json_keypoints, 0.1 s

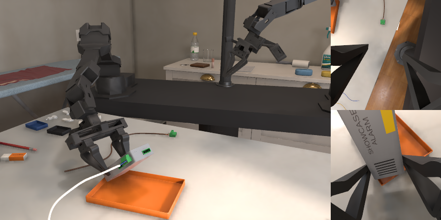R 659 -157 837, 29 59 -75, 91 -41 3, 56. L 312 54 993, 16 -46 -87, -98 4 -20, 66. Camera 1199 126 1172, -91 -28 -32, -29 96 -1
{"right": {"points": [623.8, -228.3, 926.8, 624.3, -141.2, 835.9, 693.5, -172.5, 838.0]}, "left": {"points": [292.3, 109.7, 1097.5, 269.6, 56.0, 984.2, 353.7, 52.4, 1001.7]}}

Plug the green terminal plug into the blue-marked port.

{"right": {"points": [623.7, -227.5, 921.3, 625.8, -140.5, 830.9, 692.8, -171.0, 833.1]}, "left": {"points": [292.3, 109.6, 1097.5, 269.8, 55.7, 984.3, 353.6, 52.1, 1001.7]}}
